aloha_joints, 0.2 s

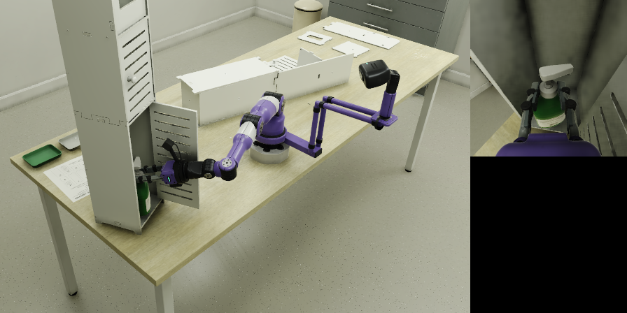R joints -22 73 32 75 11 15, 536 -50 170, 53 -81 -25, -83 -55 0, 30. Camera 1178 879 1043, -61 -54 -59, -68 74 2
[-0.386, 1.269, 0.566, 1.314, 0.188, 0.267, 0.36]

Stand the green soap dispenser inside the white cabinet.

[-0.353, 1.320, 0.491, 1.286, 0.184, 0.241, 0.25]
